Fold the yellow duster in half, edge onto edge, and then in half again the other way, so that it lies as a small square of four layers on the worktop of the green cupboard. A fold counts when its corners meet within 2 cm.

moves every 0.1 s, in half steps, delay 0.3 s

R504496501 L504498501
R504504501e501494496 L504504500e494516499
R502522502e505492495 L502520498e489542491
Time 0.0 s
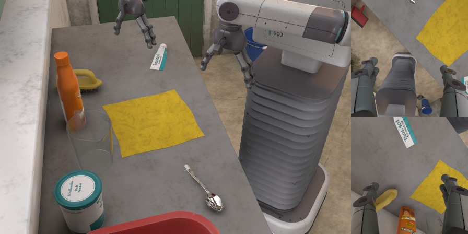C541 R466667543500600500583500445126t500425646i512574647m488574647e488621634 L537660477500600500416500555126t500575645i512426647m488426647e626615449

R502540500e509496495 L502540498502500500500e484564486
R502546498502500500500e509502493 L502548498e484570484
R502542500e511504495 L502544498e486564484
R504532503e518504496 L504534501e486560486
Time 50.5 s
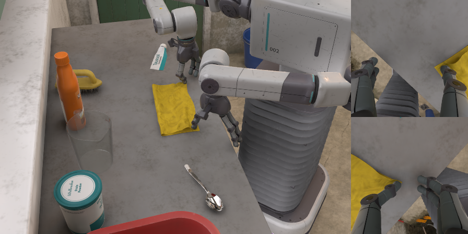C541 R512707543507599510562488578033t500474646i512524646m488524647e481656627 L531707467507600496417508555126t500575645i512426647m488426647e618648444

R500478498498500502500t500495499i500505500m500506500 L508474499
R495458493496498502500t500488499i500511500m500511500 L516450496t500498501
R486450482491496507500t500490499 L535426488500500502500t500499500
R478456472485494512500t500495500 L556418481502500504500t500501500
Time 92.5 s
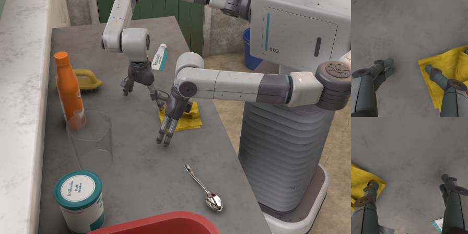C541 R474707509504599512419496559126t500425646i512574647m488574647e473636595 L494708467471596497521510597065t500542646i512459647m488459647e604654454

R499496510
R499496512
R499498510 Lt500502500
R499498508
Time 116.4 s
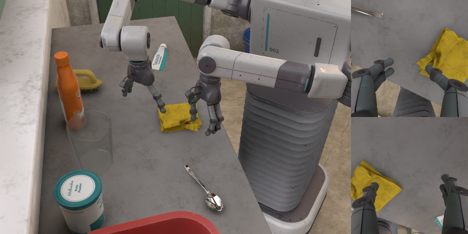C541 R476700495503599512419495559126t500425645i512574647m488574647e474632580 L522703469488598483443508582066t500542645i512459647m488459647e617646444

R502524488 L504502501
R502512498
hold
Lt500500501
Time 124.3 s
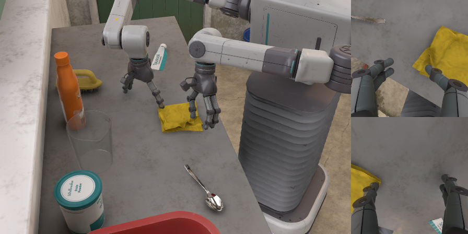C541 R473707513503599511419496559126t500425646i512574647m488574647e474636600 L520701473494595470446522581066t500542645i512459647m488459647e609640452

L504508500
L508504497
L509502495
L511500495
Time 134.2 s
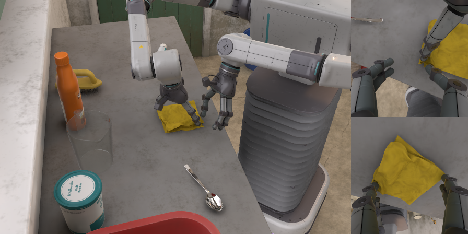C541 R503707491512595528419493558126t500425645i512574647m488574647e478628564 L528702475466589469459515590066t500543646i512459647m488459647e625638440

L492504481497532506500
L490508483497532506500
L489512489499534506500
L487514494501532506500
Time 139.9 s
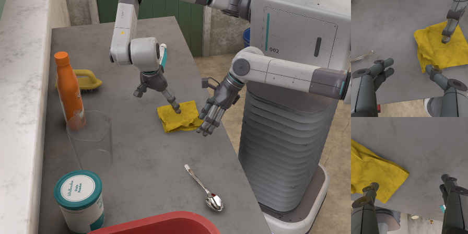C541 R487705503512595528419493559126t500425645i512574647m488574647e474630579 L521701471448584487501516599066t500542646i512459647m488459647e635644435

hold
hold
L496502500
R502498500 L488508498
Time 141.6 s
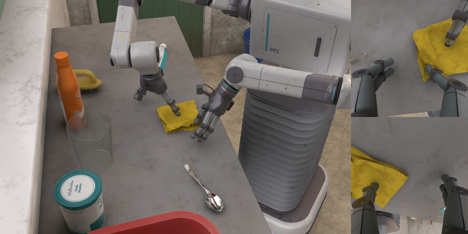C541 R487707503512595528419493558126t500425645i512574647m488574647e474631579 L518706471447584487501516599066t500542646i512459647m488459647e633647436

L504496501
Rt500500501
hold
R502496500
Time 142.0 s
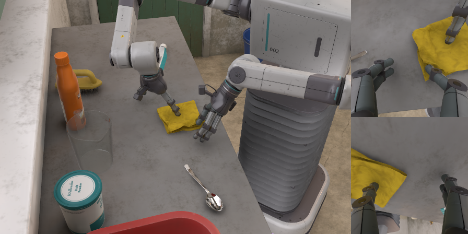C541 R487707503512595528419493558126t500425645i512574647m488574647e474631579 L520707471448584487501516599066t500542646i512459647m488459647e633647436

R501486496
R501476490
R497468474
R491470459
R487482447
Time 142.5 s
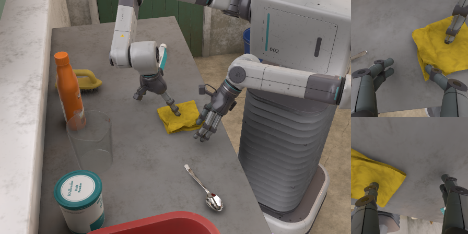C541 R486706503512595528419493558126t500425646i512574647m488574647e475630578 L519707471448584487501516599066t500542646i512459647m488459647e633647436

R487496445
R490508453
R496518464
R500520482e502518471
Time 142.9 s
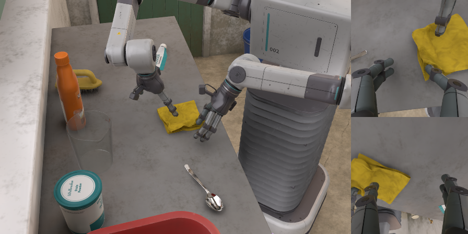C541 R484701493512595528419493558126t500425646i512574647m488574647e477628568 L520706471448584487501516599066t500542646i512459647m488459647e633647436

R501516494
R502510500
R502508502
Rt500500499
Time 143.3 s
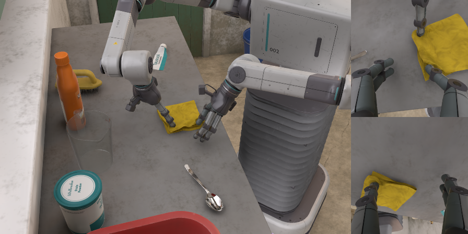C541 R482705487512595528419493558126t500425646i512574647m488574647e478630563 L519706471448584487501516599066t500542646i512459647m488459647e633647436

hold
hold
Rt500501500 L506498501
L508498501
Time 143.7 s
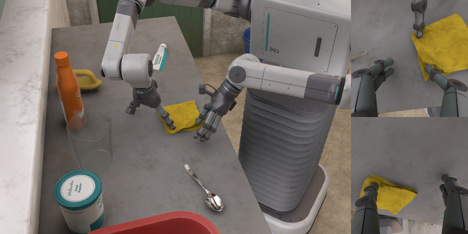C541 R482707487512595528419493558126t500424646i512574647m488574647e477631563 L520706471447584487501516599066t500542646i512459647m488459647e633647436

L510496501
Rt500502501 L510496503
L508496503
L508498501
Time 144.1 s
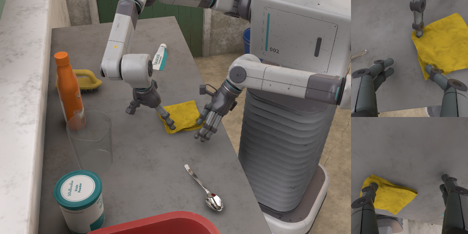C541 R482707487512595528419493558126t500424645i512574647m488574647e477631563 L520707471447584487501516599066t500542646i512459647m488459647e634647435

Rt500502501 L506498501
hold
hold
L506498499
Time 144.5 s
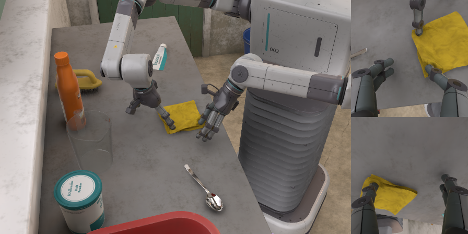C541 R482707487512595528419493558126t500424645i512574647m488574647e477631563 L522706471447584487501516599066t500542646i512459647m488459647e635647435

Rt500502501 L510498499
L510498499
L510496499
Rt500503501
hold
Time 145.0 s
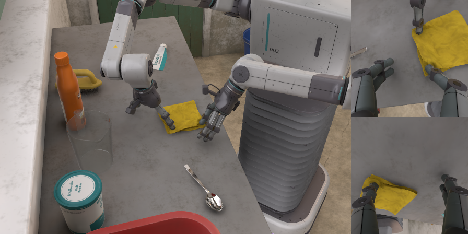C541 R482707487512595528419493558126t500424645i512574647m488574647e477631563 L523707471447584487501516599066t500542646i512459647m488459647e636647435

hold
Rt500502501
R504494501 L502498500
R506486501 L504500500
R516480502
R535478504t500500501 L504500501
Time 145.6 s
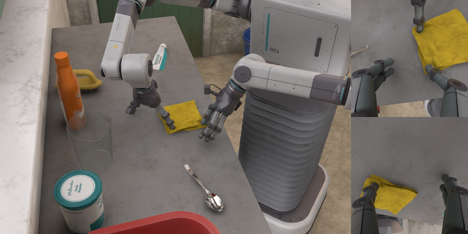C541 R482707487512595528419493558126t500425645i512574647m488574647e477631563 L523706471448584487501516599066t500542646i512459647m488459647e636647435

R553482505t500499500
R559492507t500498499
R557502507t500499499
R552510510
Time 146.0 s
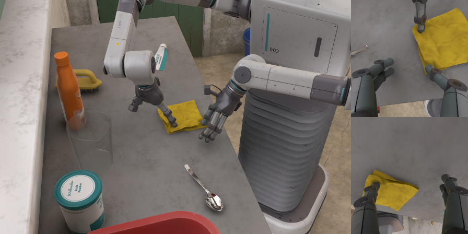C541 R487704487512595528419493559126t500426647i512574647m488574647e478628564 L523707471447584487501516599066t500542645i512459647m488459647e637647434

R539512509e497512494
R521512505e495514495
R508510503
R502504500
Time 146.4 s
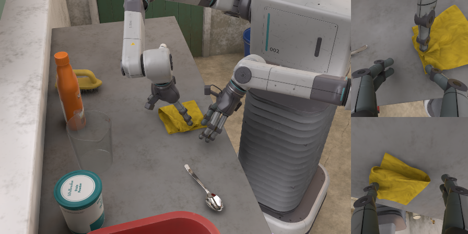C541 R497705489511595528419493558126t500425646i512574647m488574647e478627564 L523707471447584487501516599066t500542645i512459647m488459647e637647434

R502498500
R502492502 L502498500
R505488505 Lt500501500
R510490517
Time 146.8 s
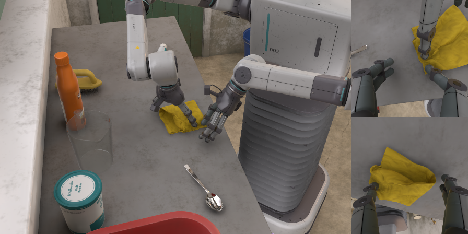C541 R500707489512595528419493559126t500425646i512574647m488574647e478629564 L523707471448584487501516599066t500542645i512459647m488459647e637647434

R513498521
R509506511
R504508503
hold
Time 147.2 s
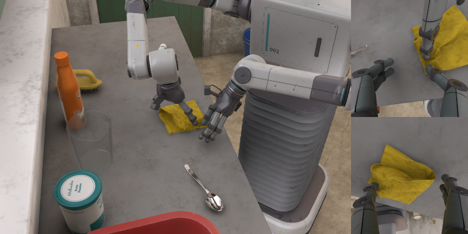C541 R501706491512595528419493558126t500425646i512574647m488574647e477628566 L523707471448584487501516599066t500542645i512459647m488459647e637647434

R502498500
R502492500
R507488505
R514492516
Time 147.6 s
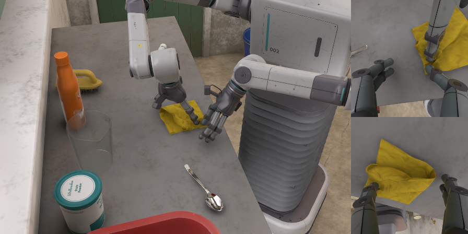C541 R501707492512595527419493558126t500425645i512574647m488574647e477629566 L523707471448584487502516599066t500542645i512459647m488459647e637647434

R515498522
R510506515
R504508503
Lt500499500
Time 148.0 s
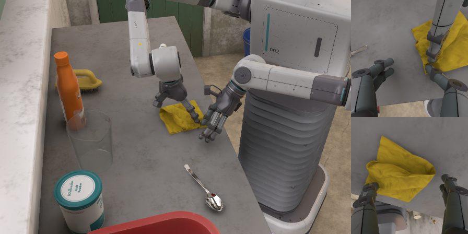C541 R503706494512595528419493558126t500425645i512574647m488574647e477628568 L523707471448584487502516599066t500543645i512459647m488459647e637647434

R502498500
R502490502t500501500
R507488505
R514490514 Lt500500501
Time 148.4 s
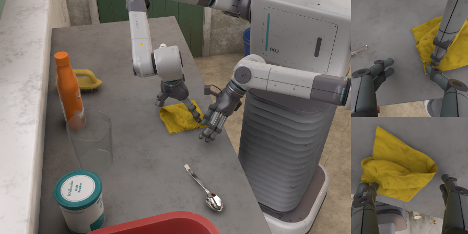C541 R503707495512595528419493558126t500425645i512574647m488574647e477628569 L523707471448584487502516599066t500542645i512459647m488459647e637647434

R514498518
R507506511t500499500
R504508503
R502504502
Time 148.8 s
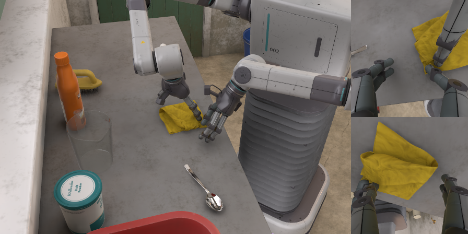C541 R504706496512595528419493558126t500426645i512574647m488574647e477628570 L523707471448584487502516599066t500542645i512459647m488459647e637647434

hold
Lt500500499
hold
hold
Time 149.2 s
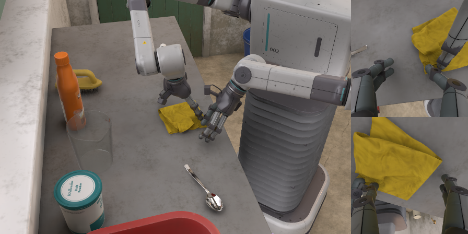C541 R505707498512595528419493559126t500424645i512574647m488574647e476628571 L523707471447584487502516599066t500542646i512459647m488459647e637647434

R502488500t500501501
R500478502
R496466502t500501500e500498502
R492458501
R479458493
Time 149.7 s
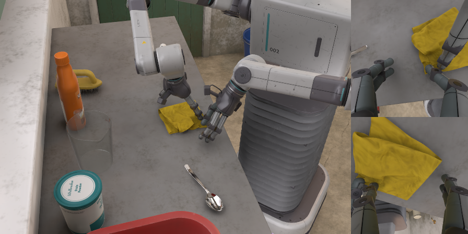C541 R505706498512595528419493559126t500424645i512574647m488574647e476628571 L523707471448584487501516599066t500542645i512459647m488459647e637647434

R469464482
R462478470 Lt500500501
R459492463
R466508466
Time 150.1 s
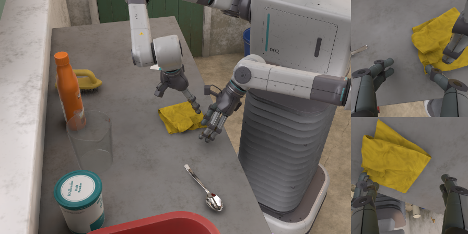C541 R501698497512595528419493559126t500425646i512574647m488574647e477626572 L523707471448584487501516599066t500542645i512459647m488459647e637647434

R474514473
R486510486
R498502496
hold
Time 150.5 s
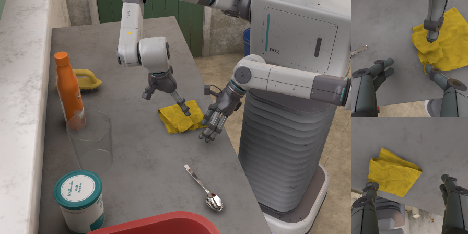C541 R493698490512595528419493559126t500425645i512574647m488574647e478626565 L523707471447584487501516599066t500542646i512459647m488459647e637647434

hold
R502508502 Lt500500499
R502520500e497516490
R502524502
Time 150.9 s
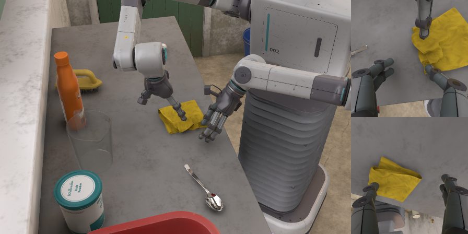C541 R491699488512595528419493558126t500425645i512574647m488574647e478626565 L523707471447584487502516599066t500542646i512459647m488459647e637647434

R502520502
R502514500
R500508500
R494502499
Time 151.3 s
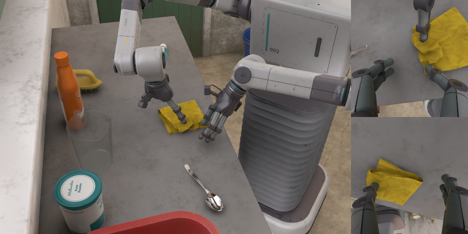C541 R491704488512595528419493558126t500425645i512574647m488574647e478629564 L523707471448584487501516599066t500542645i512459647m488459647e637647434

R490500497 Lt500501501
R490498497
R490496497
R489496495
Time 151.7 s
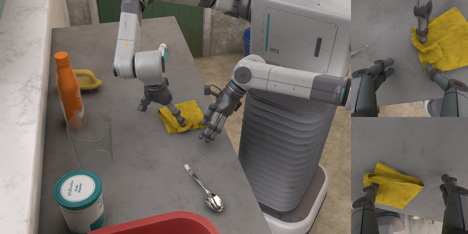C541 R490706488512595528419493558126t500425645i512574647m488574647e478629564 L523707471448584487501516599066t500542645i512459647m488459647e637647434

R492496497
R496496499
R500496500
hold
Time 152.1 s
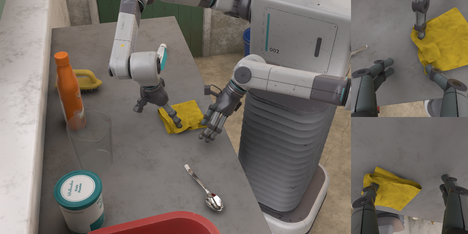C541 R487706487512595528419493559126t500425645i512574647m488574647e478629563 L523707471447584487501516599066t500542646i512459647m488459647e637647434

hold
R498498500
R494498499
R492498497
R492496497
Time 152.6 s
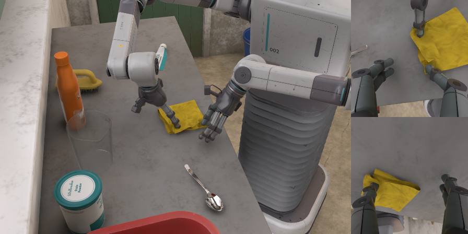C541 R486706487512595528419493558126t500425645i512574647m488574647e478629563 L523707471448584487501516599066t500542646i512459647m488459647e637647434

R492496497
R494498499
R496498500 Lt500500499
hold
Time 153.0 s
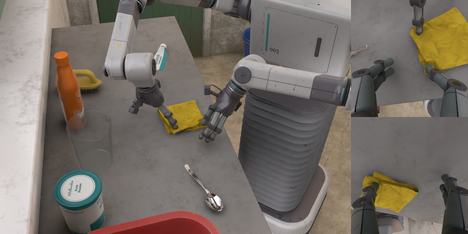C541 R484706486512595528419493559126t500425645i512574647m488574647e478630562 L523707471448584487501516599066t500542646i512459647m488459647e637647434

hold
hold
R500498500
R496498499 Lt500501501
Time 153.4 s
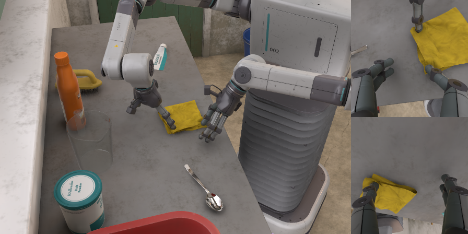C541 R483706486512595528419493558126t500425645i512574647m488574647e478630562 L523707471448584487501516599066t500542645i512459647m488459647e637647434

R496500500
R500502500
R502502502
R502502502
hold
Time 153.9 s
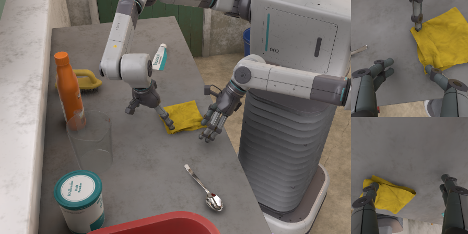C541 R482706486512595528419493558126t500425645i512574647m488574647e478630562 L523707471447584487501516599066t500542645i512459647m488459647e637647434

R502498502
R502486502
R502474502
R502458504
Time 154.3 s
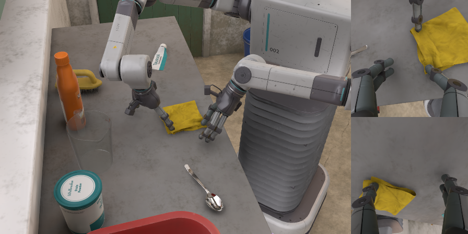C541 R482707486512595528419493558126t500425645i512574647m488574647e478630562 L523707471447584487501516599066t500542646i512459647m488459647e637647434

R501450510e501492506
R494456531
R485472554
R479484571
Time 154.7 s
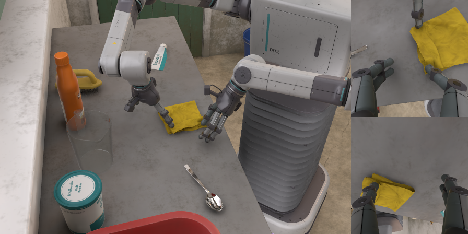C541 R482701486512595528419493558126t500425645i512574647m488574647e478628564 L523707471448584487502516599066t500542646i512459647m488459647e637647434

R477496577
R482510567
R487520554
R494530533
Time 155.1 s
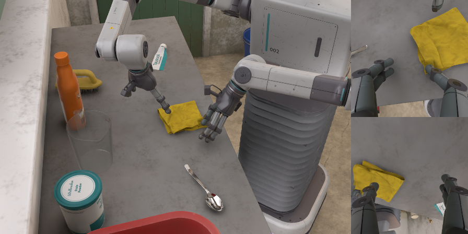C541 R478696498511595528419493558126t500425645i512574647m488574647e475628578 L523707471447584487501516599066t500542646i512459647m488459647e637647434

R498534516e494520503
R500532504
R502524502
R502512502
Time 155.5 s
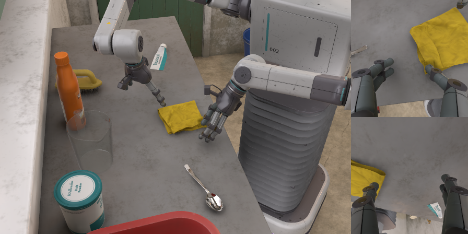C541 R475702508512595528419493558126t500425645i512574647m488574647e474631585 L523707471447584487501516599066t500542646i512459647m488459647e637647434

R502504500 Lt500500499
hold
hold
hold
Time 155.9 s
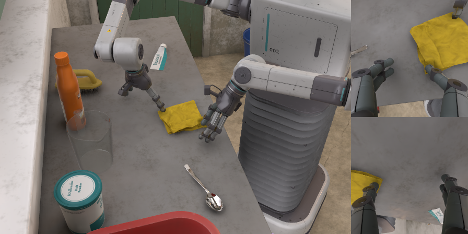C541 R474707508512595528419493558126t500425645i512574647m488574647e474632584 L523707471447584487501516599066t500542646i512459647m488459647e637647434

L502494502
L502488502t500500501
L504480501e498488502
L506472501
L514468500
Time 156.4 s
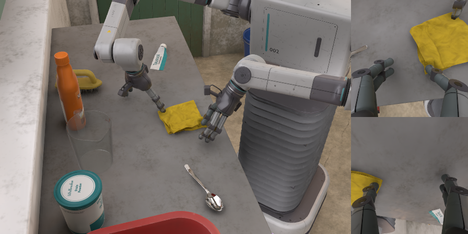C541 R474707508512595528419493558126t500425645i512574647m488574647e474632584 L523707471448584487501516599066t500542645i512459647m488459647e637647434

L524472499
L530480496
L530486496
L520492498
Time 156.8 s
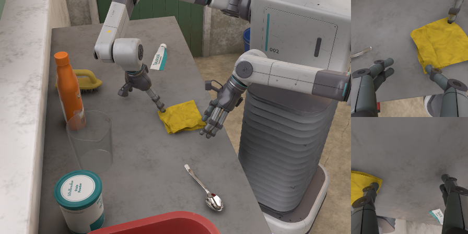C541 R474707508512595528419493558126t500425645i512574647m488574647e474632584 L525701471447584487502516599066t500542646i512459647m488459647e639643434

hold
R502498502 L502498502
hold
R504494501t500500501
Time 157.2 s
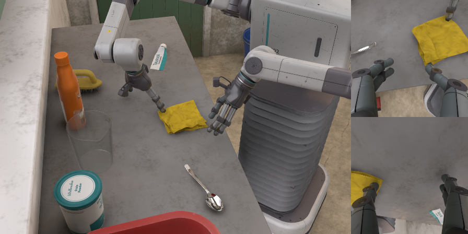C541 R474707508512595528419493558126t500425645i512574647m488574647e474632584 L530699470447584487501516599066t500542646i512459647m488459647e643643433

R504484501
R504474501
R506462499
R514456500t500500499
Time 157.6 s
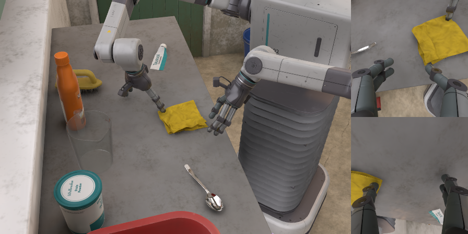C541 R474707508512595528419493558126t500425646i512574647m488574647e474632585 L529700470448584487501516599066t500542646i512459647m488459647e642643433

R540460501
R567472502 L502498500
R581488504e501498492 L496500500
R585498504e499502492 L488502501
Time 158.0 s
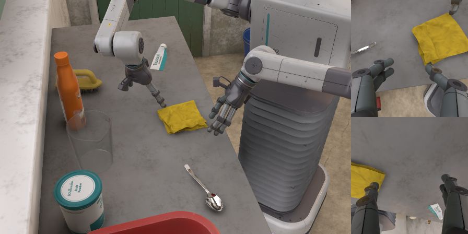C541 R476699508512595528419493559126t500425646i512574647m488574647e475629586 L529700470448584487501516599066t500542646i512459647m488459647e642643433

R577512503 L482508502
R565522502 L480514502
R545530502 L486520502
R522530501 L494520501
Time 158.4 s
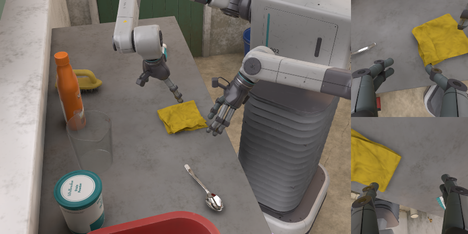C541 R493698509511595528419492558126t500425645i512574647m488574647e475628585 L527700470448584487502516599066t500542646i512459647m488459647e640643434

R510526501 L500518500
R506520501 L502514500
R504510500 L502508502
R502502500 L502504502
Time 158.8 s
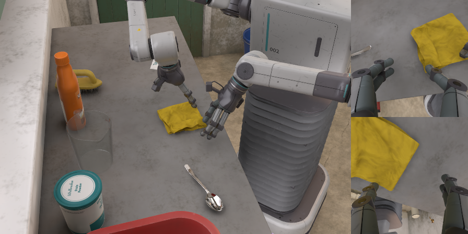C541 R500705509511595528419492558126t500425645i512574647m488574647e475629583 L524705470448584487501516599066t500542646i512459647m488459647e638646434

L504502503
L505500505
L503500506
Rt500501501 L503500506t500501500
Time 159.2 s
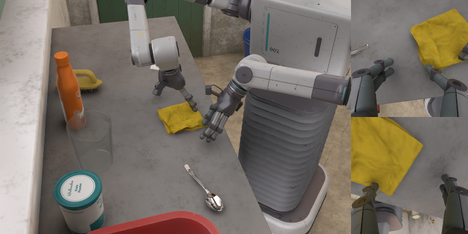C541 R501707509512595528419493558126t500425645i512574647m488574647e474630582 L524707470447584487501516599066t500542646i512459647m488459647e637646434

L503500508
hold
Lt500502500
L504500501
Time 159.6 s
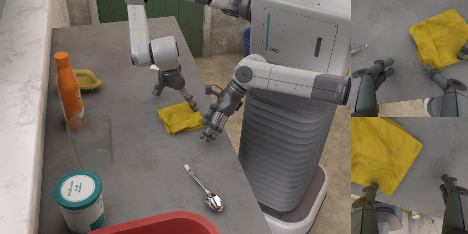C541 R501707509512595528419493558126t500425645i512574647m488574647e474630582 L524707471447584487501516599065t500541645i512459647m488459647e637646434

hold
Lt500503500
L502500502
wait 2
R504488500
R504476498
